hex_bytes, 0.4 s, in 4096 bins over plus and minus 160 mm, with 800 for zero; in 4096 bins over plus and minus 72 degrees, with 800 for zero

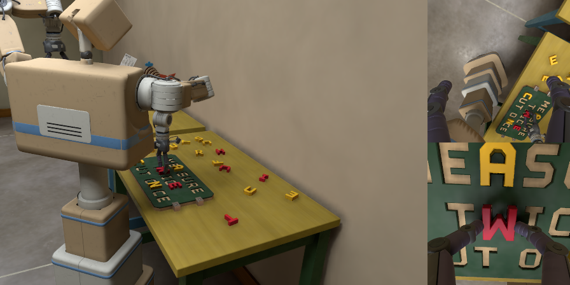R -199 680 1421, 0 100 1, 47 1 -89, 40, tips 0 -28 146, 0 28 146. L -682 299 1541, 0 100 0, 58 0 82, 126, tips 0 75 146, 0 -74 147. Base. Camera 701, 2 36 93, 100 -5 0

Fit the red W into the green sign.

7FD806841800800800CE180078581F8008B5838800800800800800800000800800800800800800800800800
